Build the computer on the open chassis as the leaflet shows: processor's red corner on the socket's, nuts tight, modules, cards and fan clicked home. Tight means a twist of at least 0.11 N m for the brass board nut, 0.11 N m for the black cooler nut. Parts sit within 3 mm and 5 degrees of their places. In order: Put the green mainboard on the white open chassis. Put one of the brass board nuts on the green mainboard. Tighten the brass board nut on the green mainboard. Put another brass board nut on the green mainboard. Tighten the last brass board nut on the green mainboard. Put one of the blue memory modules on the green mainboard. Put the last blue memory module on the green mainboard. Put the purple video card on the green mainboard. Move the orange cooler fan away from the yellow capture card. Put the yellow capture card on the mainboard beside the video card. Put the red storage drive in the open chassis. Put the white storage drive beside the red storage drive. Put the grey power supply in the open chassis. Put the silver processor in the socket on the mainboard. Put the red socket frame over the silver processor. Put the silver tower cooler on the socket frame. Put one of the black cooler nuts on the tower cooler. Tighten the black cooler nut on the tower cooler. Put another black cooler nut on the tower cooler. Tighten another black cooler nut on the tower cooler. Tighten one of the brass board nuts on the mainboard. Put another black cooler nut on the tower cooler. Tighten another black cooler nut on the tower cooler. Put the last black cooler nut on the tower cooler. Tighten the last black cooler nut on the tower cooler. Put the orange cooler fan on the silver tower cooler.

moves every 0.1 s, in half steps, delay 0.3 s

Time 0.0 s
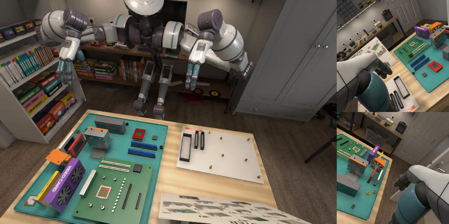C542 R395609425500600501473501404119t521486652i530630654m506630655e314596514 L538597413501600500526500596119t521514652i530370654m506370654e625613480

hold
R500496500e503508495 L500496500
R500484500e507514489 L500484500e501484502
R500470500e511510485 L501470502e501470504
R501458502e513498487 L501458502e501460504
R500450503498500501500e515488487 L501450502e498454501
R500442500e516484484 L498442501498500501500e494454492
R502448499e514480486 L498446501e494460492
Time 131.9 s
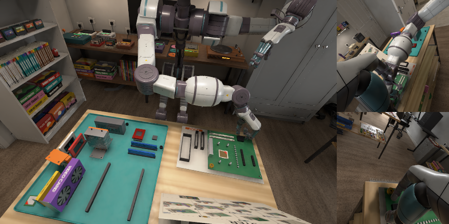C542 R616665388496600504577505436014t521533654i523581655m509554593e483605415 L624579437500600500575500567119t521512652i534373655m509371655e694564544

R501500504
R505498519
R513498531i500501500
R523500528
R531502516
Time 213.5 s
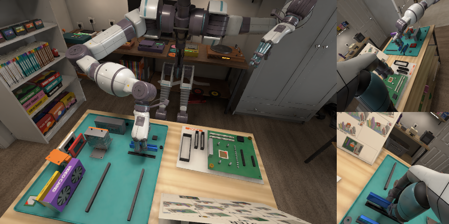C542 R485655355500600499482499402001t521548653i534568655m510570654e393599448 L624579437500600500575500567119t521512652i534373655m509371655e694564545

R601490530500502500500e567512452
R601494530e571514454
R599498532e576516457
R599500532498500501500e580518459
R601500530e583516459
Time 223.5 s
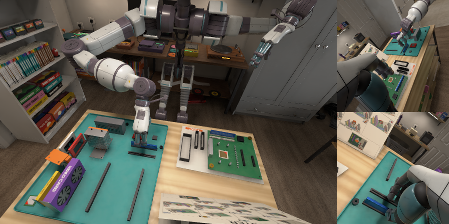C542 R483659366500600498483498401020t521538653i534579654m509578654e387593451 L624579437500600500575500567119t521512652i534373655m509371655e694564545

hold
hold
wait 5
R504516505
R506530508
R505534506
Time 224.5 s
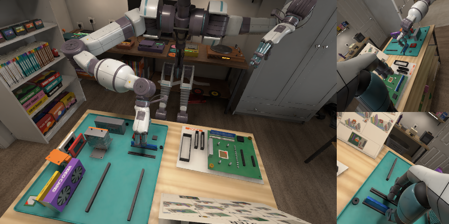C542 R483659366500600498483498401020t521538653i534579654m509578654e387594451 L624579437500600500575500567119t521512652i534373655m509371655e694564545

R501526502
R501516502
hold
hold
hold
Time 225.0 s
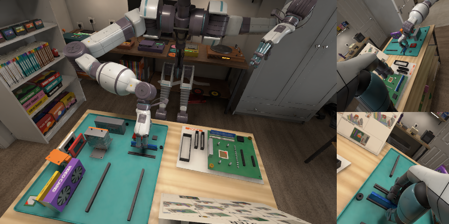C542 R484665367500600498483498401020t521538653i534579654m509578654e388597452 L624579437500600500575500567119t521512652i534373655m509371655e694564545

Rt500501500m500499500
R499500498t500504500i500497500m500495500
hold
Rt500504500i500497500m500495500
Rt500504500i500497500m500495500
Ri500497500m500495500
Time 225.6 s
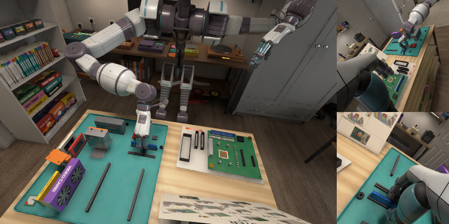C542 R484666367500600498483498401016t521540653i534577654m509576654e388598452 L624579437500600500575500567119t521512652i534373655m509371655e694564545

Rt500503500i500497500m500495500
Rt500499500i500496500m500500499
Rm500501499
Ri500496501
Ri500496500
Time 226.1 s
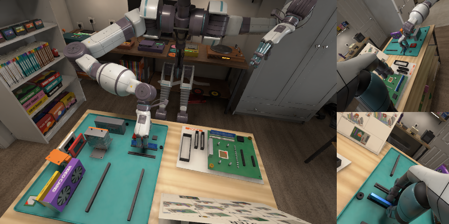C542 R484666367500600498483498401008t521543653i534573654m509570655e388598452 L624579437500600500575500567119t521512652i534373655m509371655e694564545

Ri500495500
Rt500505499i500497499m500499500
Rt502516495i498494497m499494497
Rt503526491i497489495m499489495
R500500500t503526490i497486494m499489495
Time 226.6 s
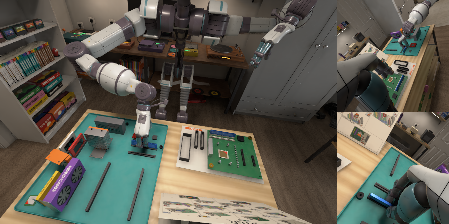C542 R484666367500600498483498401007t521542653i534568655m509571654e388598452 L624579437500600500575500567119t521512652i534373655m509371655e694564545

Rm499489495
Ri497485494
R501498502501500502500
R501490502
R498482501e497486497
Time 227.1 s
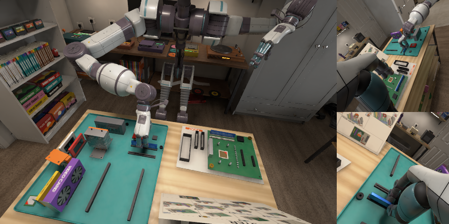C542 R484666366500600498483498401002t521547652i534569655m509570653e388598452 L624579436500600500575500567119t521512652i534373655m509371655e694564545

R498480501e495482497
R500484500
R500492500
hold
hold
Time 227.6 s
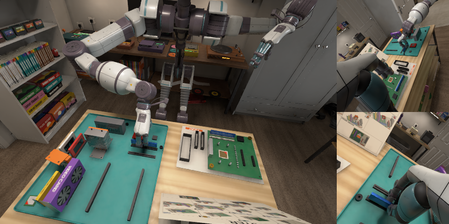C542 R484663367499600498483498401001t521548652i533569655m508570654e388595451 L624579437500600500575500567119t521512652i534373655m509371655e694564545

hold
R506482501t503522492m500488494
R514464501
R541452505
R566452510e538490455
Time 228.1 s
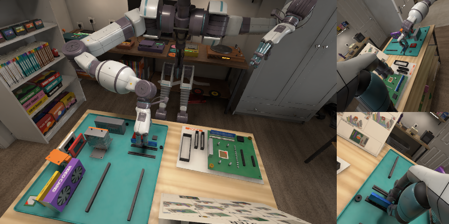C542 R484662367499600499483498401001t521548652i533569655m508570654e388595451 L624579437500600500575500567119t521512652i534373655m509371655e694564545

R588460512503502500500e556494443
R601474512e570502437
R605488514503500500500e578510437
R605494514503500500500e583514441
R605494514503500500500e589514444
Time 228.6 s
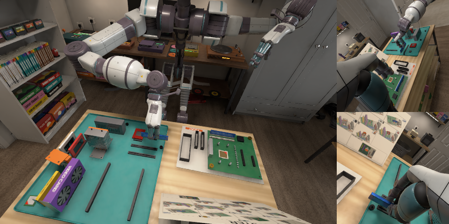C542 R500650369500600499482499402001t521548652i533569655m510570654e395593443 L624579437500600500575500567119t521512652i534373655m509371655e694564544

R605498514503500500500e591514447
R607502515e594514453
R607500515503502500500e595512457
R607500515e599512462
R605502514e598512468
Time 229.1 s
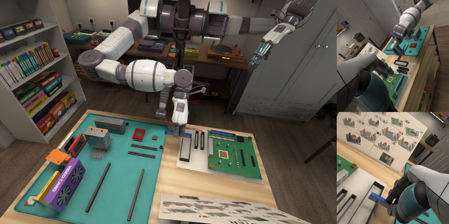C542 R528649373500600502482501402001t521548652i533569655m510570654e418596427 L624579437500600500575500567119t521512652i534373655m509371655e694564544

R605500514502500499500e599510472
R607500515e600508476
R607504515502500499500e602508482
R605504514e603506487
R600506513502500499500e598500489
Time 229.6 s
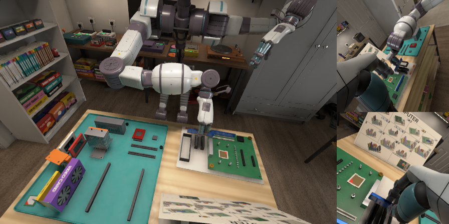C542 R557649376500600504481504402001t521548652i533569655m510570654e444599417 L624579437500600500575500567119t521512652i534373655m509371655e694564544

R591510512502500499500e587476485
R570520509e566476489
R545532507500500500500e544498500
R519534505e519514505
R506526501
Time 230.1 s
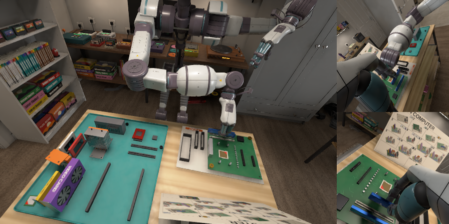C542 R583651380500600505480505402001t521548652i533569655m510570654e471598413 L624579437500600500575500567119t521512652i534373655m509371655e694564544

R499516498
Rm498487493
hold
hold
R498502501
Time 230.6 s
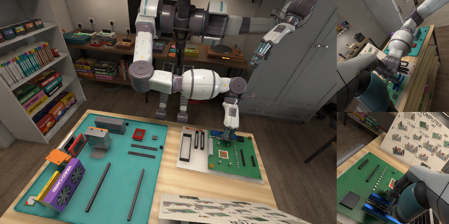C542 R588658380500600506480505402001t521548652i533569655m510570654e477600413 L624579437500600500575500567119t521512652i534373655m509371655e694564545

R498508501502500499500
R498512501
R498512501500500497500
R500510500
R500512500
R500516500
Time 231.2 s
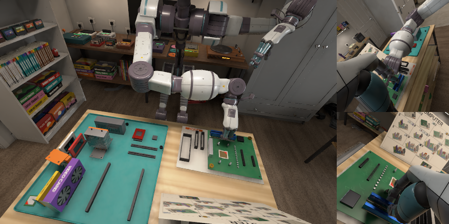C542 R587659381501600506480506402001t521548652i533569655m509570654e477601414 L624579437500600500575500567119t521512652i534373655m509371655e694564545

R500516500
R498520501
R498522501
Rt503523490i497486494m499489495
R498520501
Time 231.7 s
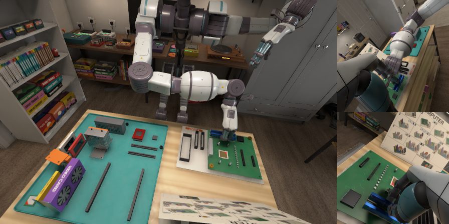C542 R588661381502600506481506402001t521548652i533569655m509570653e476602414 L624579437500600500575500567119t521512652i534373655m509371655e694564545

R500502500
hold
hold
hold
hold
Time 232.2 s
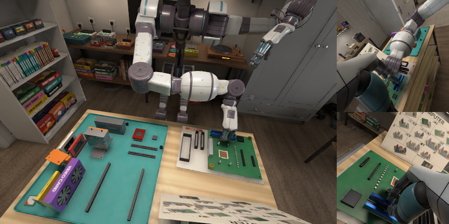C542 R588661381502600506481506402001t521548651i533569655m508570653e476602414 L624579437500600500575500567119t521512652i534373655m509371655e694564545

hold
R498506501
R497510503
R498516501
R498520501
R498522501
R498526501
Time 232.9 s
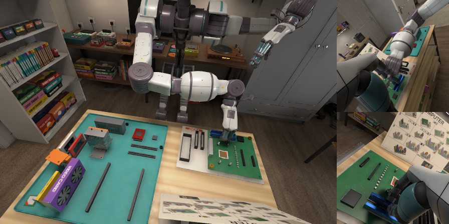C542 R588661381502600506481506402001t521548651i533569655m508570653e476603414 L624579437500600500575500567119t521512652i534373655m509371655e694564545

hold
hold
R498528501
R498532501
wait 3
R497520503
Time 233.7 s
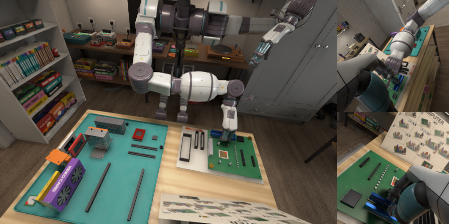C542 R588661381502600505481506402000t521548651i533569654m508569653e476603414 L624579437500600500575500567119t521512652i534373655m509371655e694564545

R497510503
R498498501
R498488501e499488496
R498480501
R498474501
R498482501
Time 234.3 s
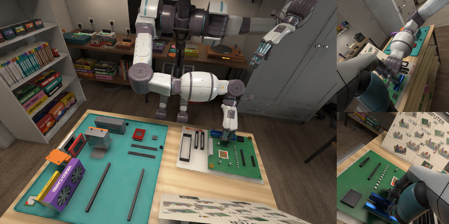C542 R588661381501600506481506402001t521548651i533569655m508570653e476603414 L624579436500600500575500567119t521512652i534373655m509371655e694564545

hold
hold
hold
hold
hold
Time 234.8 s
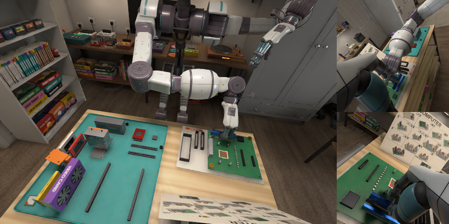C542 R587657381502600506481506402001t521548651i533569654m508570654e476601414 L624579437500600500575500567119t521512652i534373655m509371655e694564545

R501502502
R501508502498498501500
R501512502
R501512502497498500500
R500512500
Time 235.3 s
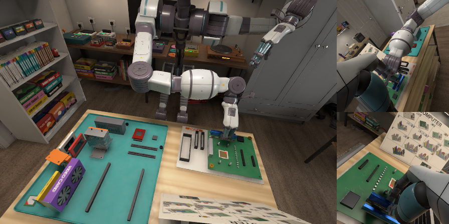C542 R587658381502600506481506402001t521548651i533569654m508570654e476601414 L624579437500600500575500567119t521512652i534373655m509371655e694564545

R500512500
R500512500
R500512500
R498514501
R498518501
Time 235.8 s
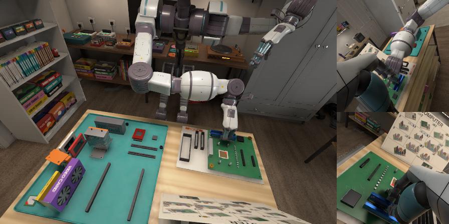C542 R588661381501600504482504402001t521548651i533569654m508570653e476602414 L624579437500600500575500567119t521512652i534373655m509371655e694564545

R500520500
R500518503501500502500
R500518503
hold
hold
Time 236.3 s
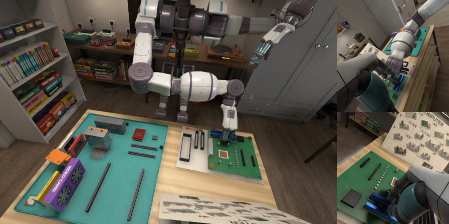C542 R588661381501600504482504402001t521548651i533569654m508570653e476603414 L624579437500600500575500567119t521512652i534373655m509371655e694564545

hold
R500510503t502513496i499492497m500493497
R500508503t500501500i500499500m500499500
R501504502i500499500
R500502503t500501500
R500502503
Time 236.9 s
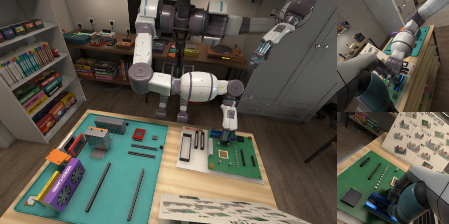C542 R588662381501600504482504402001t521548651i533569655m508570653e476603414 L624579437500600500575500567119t521512652i534373655m509371655e694564545

Re502494499
Rt500502499
hold
Rt500503499i499497499
R501500502m500497499
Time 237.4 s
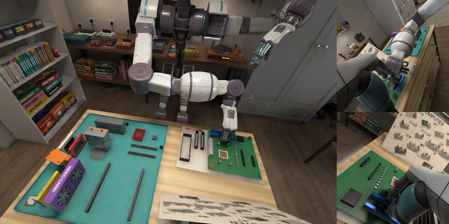C542 R588661381501600504482504402003t521547652i533570655m509571654e476603414 L624579437500600500575500567119t521512652i534373655m509371655e694564545

R501492502i499496499
R500482503t500504499
R500476500i499496498m499496498
R500476500t500505498i499496498
hold
Rt500498501i501504501m501502501
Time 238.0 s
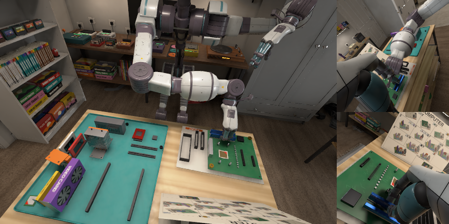C542 R588660381501600505482505402004t521546652i533570655m509571654e476602414 L624579436500600500575500567119t521512652i534373655m509371655e694564545

Rt500496502m501503502
R500500500t500495503m501504502
Rt500494502i501505501m500505501
R498498504t500492501i501507500m500507500
R499498508497502500500t501490500i501510500m500510500
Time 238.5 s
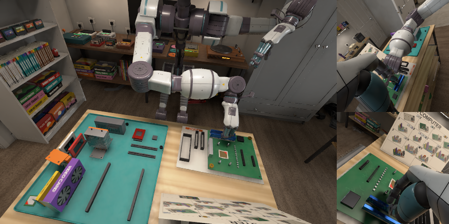C542 R588657381501600504482505402000t521548651i533569654m509569653e476601414 L624579437500600500575500567119t521512652i534373655m509371655e694564545

R499500508496502501500t501489500i500511500m500511500
R501500510t500489500i500511500m500511500
R501498507498500501500t500492500
R499498506498502501500
R499500506496502501500
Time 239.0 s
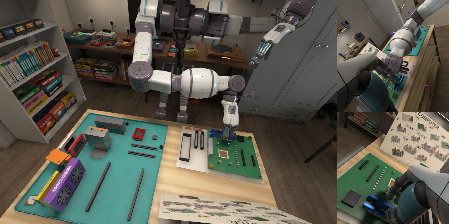C542 R587657382501600503481503402023t521537653i534580654m509580654e476601414 L624579437500600500575500567119t521512652i534373655m509371655e694564545

R499500506
hold
hold
hold
R501510502e502498499
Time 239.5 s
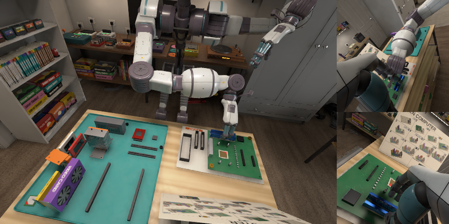C542 R587656384500600500480500402038t521529653i534587654m509587654e477601414 L624579437500600500575500567119t521512652i534373655m509371655e694564545

R500520503
R500524503
R500520500
R501512502
R500504503
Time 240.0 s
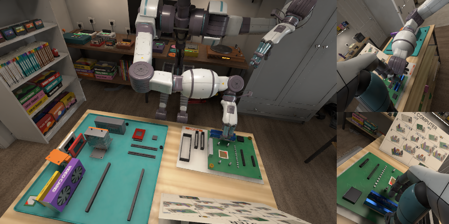C542 R587659384500600500480500402038t521529653i534587654m509587654e477601414 L624579437500600500575500567119t521512652i534373655m509371655e694564545

R501500504
hold
R500500503
R500500503
hold
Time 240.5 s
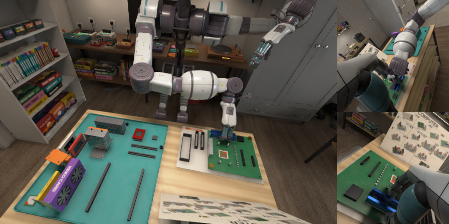C542 R588661385500600500480500402038t521529653i534587654m509587654e477603414 L624579437500600500575500567119t521512652i534373655m509371655e694564545

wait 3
R500500497
R499500496
R499500493
R498500491
R498500491
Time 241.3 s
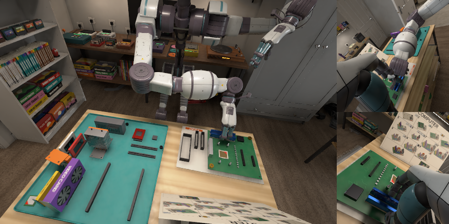C542 R588661385500600500480500402038t521529653i534587654m509587654e477603414 L624579437500600500575500567119t521512652i534373655m509371655e694564545

R499500493
R499500496
hold
R499500498
R500500497
